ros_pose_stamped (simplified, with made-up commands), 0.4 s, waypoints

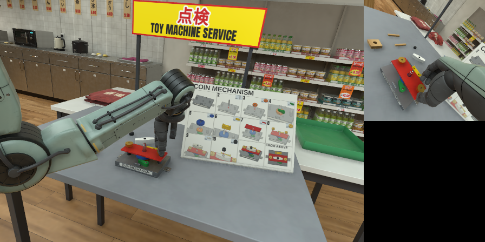R 453 -268 81, 0 0 -100, 98 17 0, 35, tips 19 29 149, 31 83 150, 9 84 150, -13 49 79. Base. Camera -176 -342 419, 94 2 -35, 6 -99 10
pose: {position: {x: 0.4534, y: -0.2681, z: 0.0810}, orientation: {x: 0.643, y: 0.766, z: 0.001, w: 0.002}}
gripper: {position: 0.0347}
thumb: {thumb_x: 0.0190, thumb_y: 0.0295, thumb_z: 0.1488}
index: {index_x: 0.0307, index_y: 0.0831, index_z: 0.1499}
middle: {middle_x: 0.0086, middle_y: 0.0835, middle_z: 0.1501}
ring: {ring_x: -0.0133, ring_y: 0.0486, ring_z: 0.0794}
base: {forward: 0.0000, left: 0.0000, turn_left: 0.000}

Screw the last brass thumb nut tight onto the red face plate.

pose: {position: {x: 0.4533, y: -0.2684, z: 0.0821}, orientation: {x: 0.609, y: 0.793, z: -0.002, w: -0.002}}
gripper: {position: 0.0349}
thumb: {thumb_x: 0.0191, thumb_y: 0.0293, thumb_z: 0.1488}
index: {index_x: 0.0307, index_y: 0.0826, index_z: 0.1499}
middle: {middle_x: 0.0086, middle_y: 0.0836, middle_z: 0.1501}
ring: {ring_x: -0.0133, ring_y: 0.0486, ring_z: 0.0795}
